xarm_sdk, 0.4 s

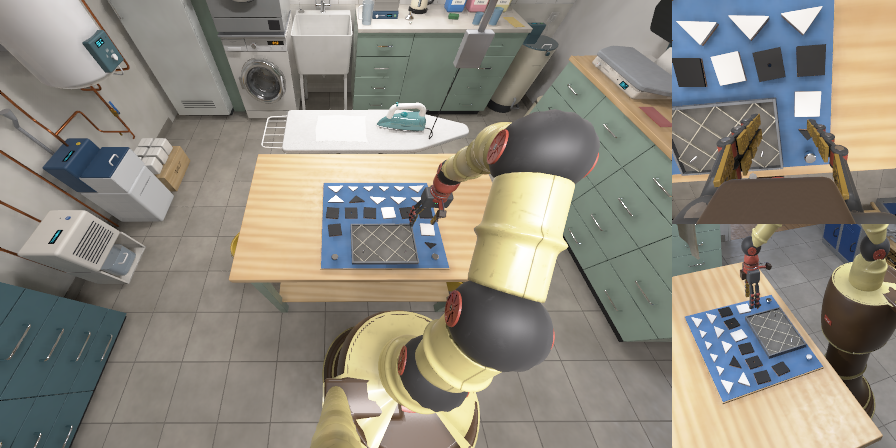R 546 -162 997, -1 1 -100, -4 -100 -1, 74. Base. Camera 46 190 1806, 51 0 -86, 0 -100 0
arm.set_servo_cartesian([546.5, -161.8, 997.3, -179.5, 0.3, -2.5])
arm.set_gripper_position(478)
base.move(0.0, 0.0, 0.0)

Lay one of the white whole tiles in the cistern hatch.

arm.set_servo_cartesian([559.6, -220.7, 944.7, -180.0, -0.1, -3.4])
arm.set_gripper_position(432)
